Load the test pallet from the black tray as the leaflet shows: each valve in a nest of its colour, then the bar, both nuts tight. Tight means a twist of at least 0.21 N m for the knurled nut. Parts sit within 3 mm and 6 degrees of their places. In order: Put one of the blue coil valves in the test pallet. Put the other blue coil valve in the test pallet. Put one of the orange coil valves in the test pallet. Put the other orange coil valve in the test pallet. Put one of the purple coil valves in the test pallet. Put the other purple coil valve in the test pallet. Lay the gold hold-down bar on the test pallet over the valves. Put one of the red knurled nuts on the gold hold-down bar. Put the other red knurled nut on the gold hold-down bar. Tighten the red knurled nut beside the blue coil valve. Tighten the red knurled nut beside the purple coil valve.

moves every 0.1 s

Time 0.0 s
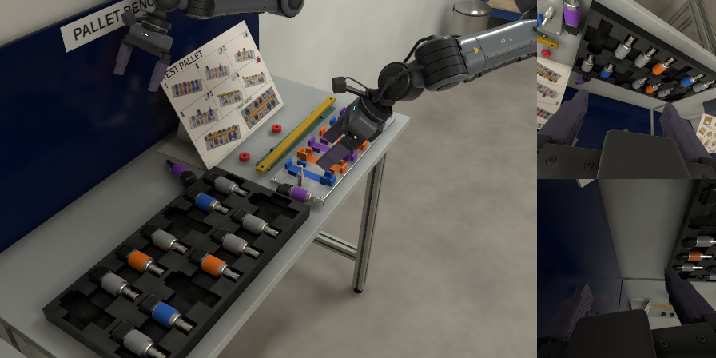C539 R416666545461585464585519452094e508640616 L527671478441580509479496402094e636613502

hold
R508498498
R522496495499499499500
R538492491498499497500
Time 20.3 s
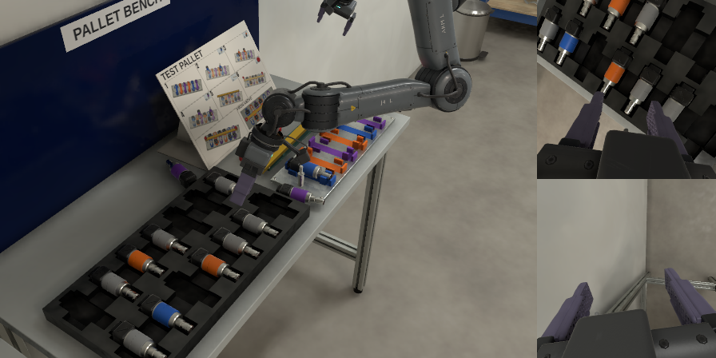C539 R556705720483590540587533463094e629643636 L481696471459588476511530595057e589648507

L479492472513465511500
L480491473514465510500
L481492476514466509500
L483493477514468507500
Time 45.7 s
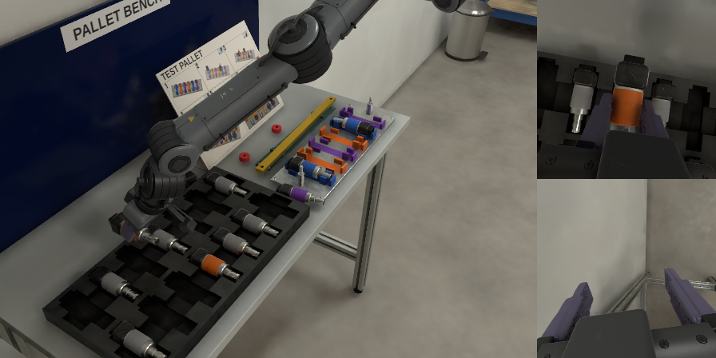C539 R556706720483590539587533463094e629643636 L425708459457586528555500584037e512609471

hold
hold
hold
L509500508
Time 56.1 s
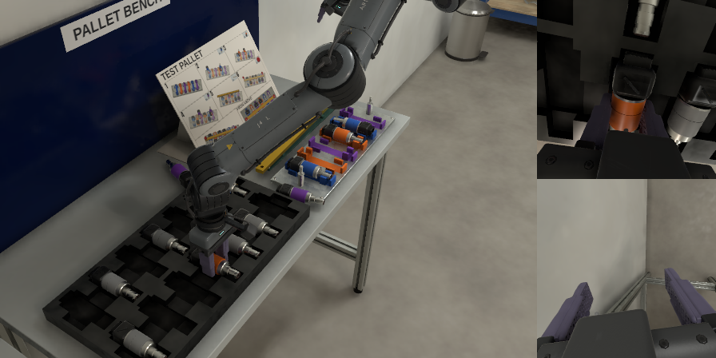C539 R556706720483590540587533463094e629643636 L468731455500600500555500584037e528621467

L505461507500502500500
L510455516500505500500
L517465526500515500500
L523479535501527500500
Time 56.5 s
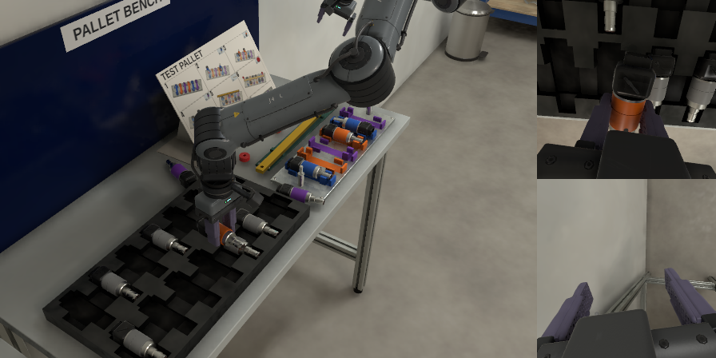C539 R556706720483590539587533463094e629643636 L473715464499600499568501573037e538613456

L527491539501533499500
L526498538501535499500
L525500538501536500500
L525500538500535500500
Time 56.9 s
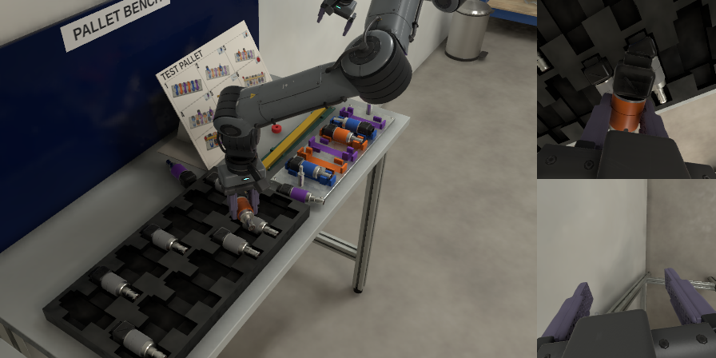C539 R556706720483590539587533463094e629643636 L485714481500600500596501528037e542608451

L525500538500535500500
L525500538500535500500
L525499537500535500500
L525499538501535499500
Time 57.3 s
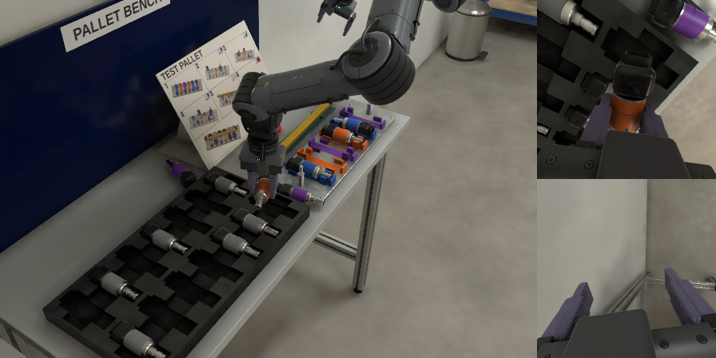C539 R556706720483590540587533463094e629643636 L496714498499600499597500474037e543609451

L525500538501536499500
L525500538500536500500
L525499537500535500500
L525499537500535500500
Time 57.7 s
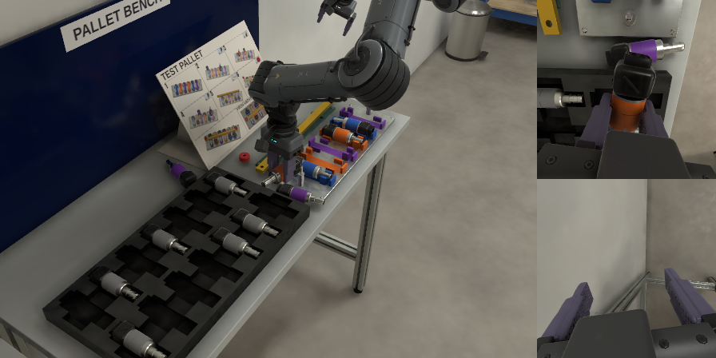C539 R556706720483590540587533463094e629643636 L507714514500600500568500427037e542614455

L525500538500535500500
L525500538500535500500
L525500537500535499500
L525500537501535499500
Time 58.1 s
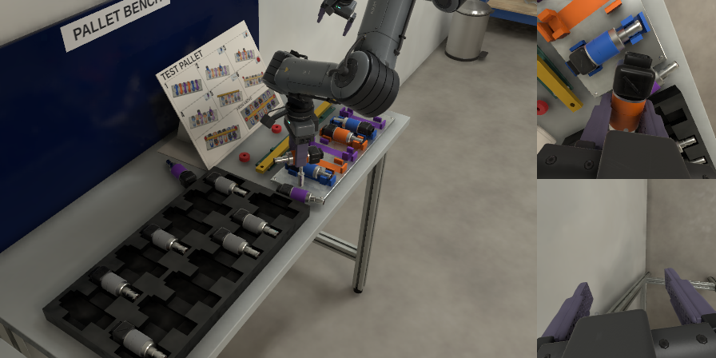C539 R556706720483590540587533463094e629643636 L518714531500600500521500402037e540622461

L525499538501535500500
L525499538500535500500
L525501538500534500500
L524503536500533500500
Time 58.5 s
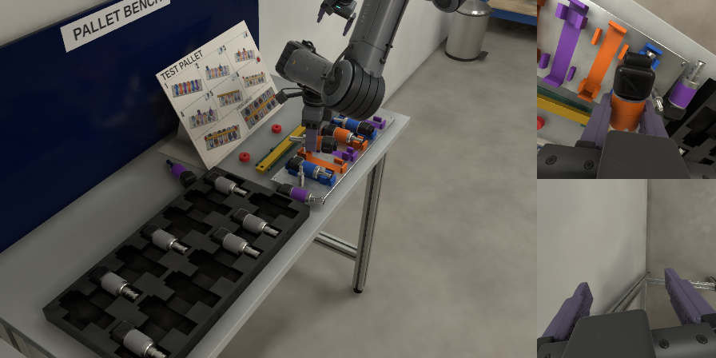C539 R556706720483590540587533463094e629643636 L529714548500600500468500405037e537631472

L521513530500527500500
L516525524500518500500
L510527514500510500500
L505521507
